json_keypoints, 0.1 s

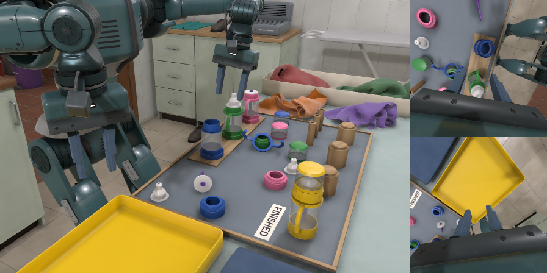R 381 -384 1015, 0 0 -100, -56 -83 0, 34. L 375 115 984, -11 -12 -99, -99 1 11, 53. Base. Camera 755 -716 1291, -43 79 -43, 88 48 0
{"right": {"points": [381.2, -384.8, 1135.1, 395.9, -362.1, 1015.2, 365.5, -406.7, 1015.1]}, "left": {"points": [387.8, 129.6, 1102.4, 338.7, 115.4, 987.8, 411.5, 114.5, 980.1]}, "base": [0.0, 0.0, 0.000]}

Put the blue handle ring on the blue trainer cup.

{"right": {"points": [381.3, -384.7, 1135.1, 396.0, -362.0, 1015.1, 365.6, -406.6, 1015.1]}, "left": {"points": [431.3, 150.6, 1074.9, 387.7, 122.7, 964.4, 430.8, 120.3, 956.7]}, "base": [-0.1, 0.1, 0.000]}
